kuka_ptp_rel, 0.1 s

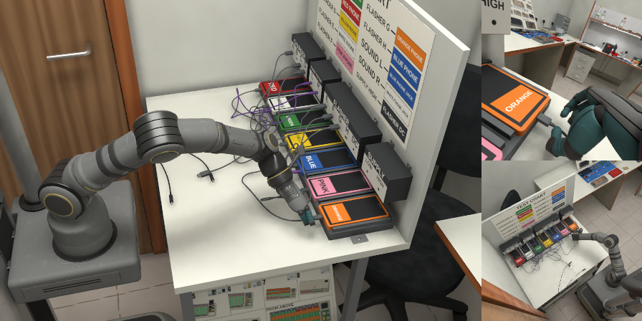R joints 24 49 41 92 91 -66 -24, 599 -55 836, 44 -2 -90, 1 -100 3, 10, tips 14 24 90, 15 55 91, 5 37 62. Torso joints 486. Base. Camera 256 -861 1760, 16 74 -65, 98 -22 -1

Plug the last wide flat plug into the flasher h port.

PTP_REL {A1 1.40, A2 -2.97, A3 1.21, A4 2.05, A5 1.68, A6 -0.08, A7 -0.84}
GRIP(9.8)
